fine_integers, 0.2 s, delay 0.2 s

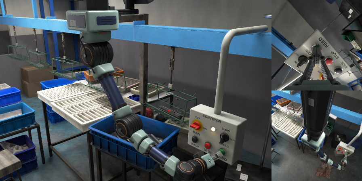R 283 -493 328, 100 -6 -7, -1 65 -76, 0. Base. Camera -583 -918 942, 63 70 -33, 74 -67 0
28302,-49336,32837,-6631,15539,-7087,0,0,0,0

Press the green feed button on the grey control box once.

21109,-49371,32829,-6612,15537,-7091,5582,-20,-1,-4
